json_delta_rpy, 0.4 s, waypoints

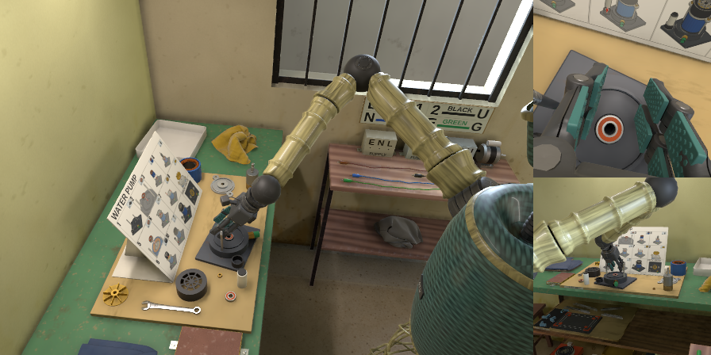R 787 -153 100, 60 6 -80, 11 -99 0, 41. Base. Camera 474 679 1065, 16 -75 -65, -97 -24 5

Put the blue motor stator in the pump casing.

{"arm": {"position": {"x": 85.6, "y": -18.3, "z": 33.2}, "rotation": {"roll": -0.1, "pitch": 0.5, "yaw": 7.1}}}
